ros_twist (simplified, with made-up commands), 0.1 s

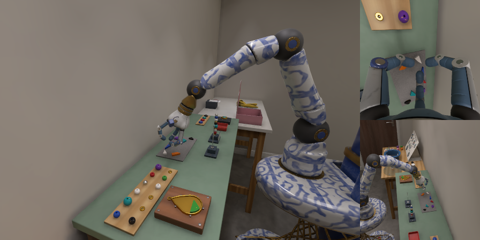R 609 92 84, 44 8 -89, 71 -64 30, 26, tips 0 -21 132, 18 10 133, -19 10 132. Base. Camera 397 710 405, 24 -92 -32, -97 -25 1

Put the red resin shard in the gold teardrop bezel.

twist: {linear: {x: 0.054, y: -0.272, z: -0.038}, angular: {x: -0.32, y: 0.72, z: 0.29}}
gripper: {position: 0.026}
thumb: {thumb_x: 0.000, thumb_y: 0.000, thumb_z: 0.000}
index: {index_x: 0.000, index_y: 0.000, index_z: 0.000}
middle: {middle_x: 0.000, middle_y: 0.000, middle_z: 0.000}
cmd_vel: {linear: {x: 0.000, y: 0.000}, angular: {z: 0.00}}
